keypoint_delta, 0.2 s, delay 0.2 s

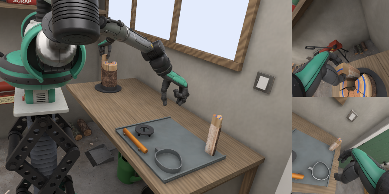R 137 346 818, 2 100 -1, 94 -1 33, 42, tips 15 18 125, 24 75 126, 7 75 125, -10 40 66, -21 39 60. L -252 411 1695, -1 100 -1, 76 0 -65, 28, tips 15 -24 124, 23 -67 125, 6 -67 125, -10 -43 56, -22 -41 51. Base. Camera 643, 4 38 92, 99 -11 0

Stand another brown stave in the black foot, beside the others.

R500500500504500501495500498t500500500i500500500m500500500r500500500l501500500 L506501495488500509510500490t502481495i499510497m500508497r500500500l501501501 B500500500
